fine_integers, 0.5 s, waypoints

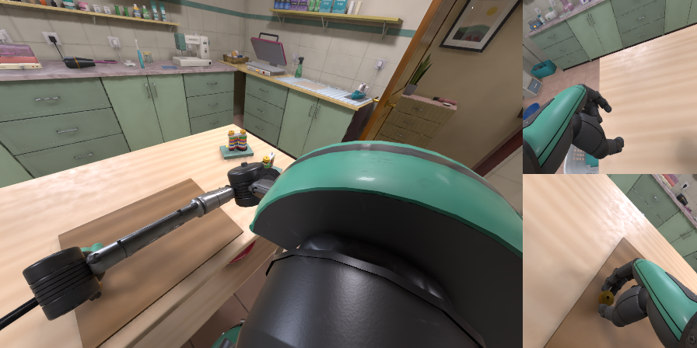R 442 -41 825, 0 0 -100, 99 -12 0, 19, tips 15 27 124, 24 61 126, 6 62 125, -10 41 60, -21 39 54. L 550 303 1000, 0 -26 -97, -100 0 0, 31, tips 15 -15 124, 15 -79 125, 6 -44 74, -10 -40 66, -21 -39 60. Base. Head -61 36. Camera 103 -76 1295, 31 -71 -63, -87 -49 12
44174,-4056,82490,23445,20860,15,1919,1520,2746,12448,2380,6145,12553,589,6184,12532,-951,4062,5958,-2071,3950,5443,54960,30279,100050,20849,-20820,2734,3088,1468,-1515,12407,1530,-7855,12503,629,-4351,7428,-957,-4041,6555,-2119,-3929,5954,0,0,0,-10631,6235

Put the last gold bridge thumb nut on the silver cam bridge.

43316,-11083,86392,21801,22622,-16,493,1628,4284,12030,2284,5422,12335,571,5458,12250,-1000,4172,5678,-2093,4067,5134,54957,30275,100056,20850,-20820,2734,3121,1468,-1515,12403,1527,-7858,12500,630,-4352,7438,-960,-4047,6556,-2118,-3949,5925,4,40,7,-10604,6229
